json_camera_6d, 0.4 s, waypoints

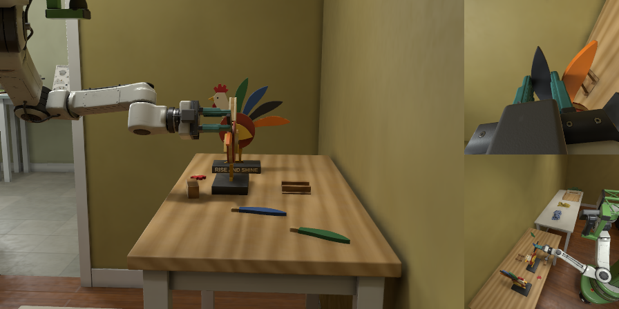R -15 -90 1336, 100 1 -5, -2 97 -23, 31. Base. Camera 1175, 0 -98 -19
{"arm": {"position": [-0.015, -0.090, 1.336], "rotation": [-0.049, -0.228, -0.972, -0.022, 0.974, -0.227], "gripper": 0.031}, "base": [0.000, 0.000, 0.000]}

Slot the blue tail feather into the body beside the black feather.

{"arm": {"position": [-0.015, -0.091, 1.332], "rotation": [-0.049, -0.229, -0.972, -0.022, 0.973, -0.228], "gripper": 0.046}, "base": [0.000, 0.000, 0.000]}
